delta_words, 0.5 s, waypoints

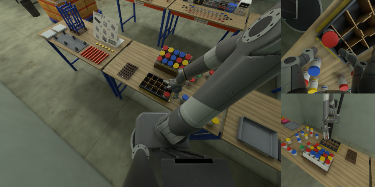R 273 743 383, -1 100 5, -22 -5 97, 63, tips 0 -44 176, 30 124 158, 0 42 178, -30 124 157. Base. Camera 858, 0 89 45, 100 0 0

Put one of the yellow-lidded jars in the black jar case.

R right 183 up 11 near 5 tipaway 0 open 1t500500500i500500500m500500500r500500500 B500500500
